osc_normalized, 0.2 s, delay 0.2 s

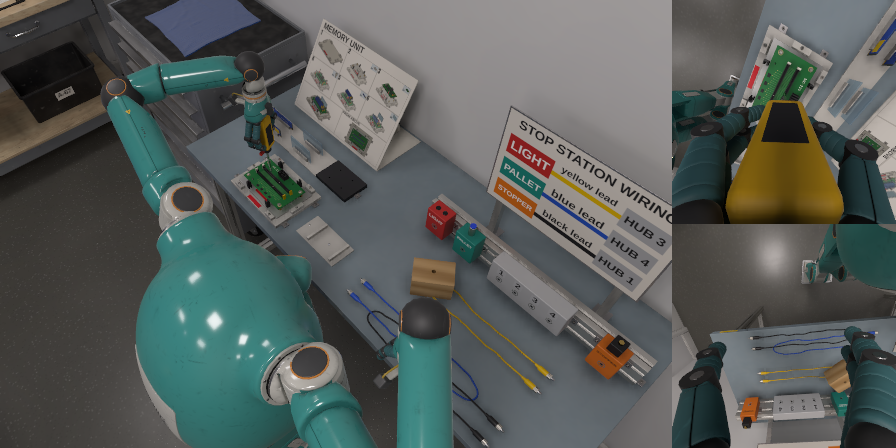R 170 -329 293, 1 0 -100, 0 100 0, 126, tips 0 -75 146, 12 74 147, -12 74 147. L 338 443 203, 0 -1 -100, 90 44 -1, 35, tips 0 27 145, 12 -26 146, -12 -25 146. Base. Camera -109 -533 1206, 34 50 -80, 79 -61 -4

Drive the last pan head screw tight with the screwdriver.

[0.000, 0.000, 0.000, 0.000, 0.000, 0.000, -1.00, 0.000, 0.000, 0.000, 0.000, 0.000, 0.000, 0.000, 0.000, 0.000, -0.095, -0.216, -0.022, 0.001, 0.005, -0.047, 0.68, 0.000, 0.000, 0.000, 0.000, 0.000, 0.000, 0.000, 0.000, 0.000, 0.000, 0.000, 0.000]
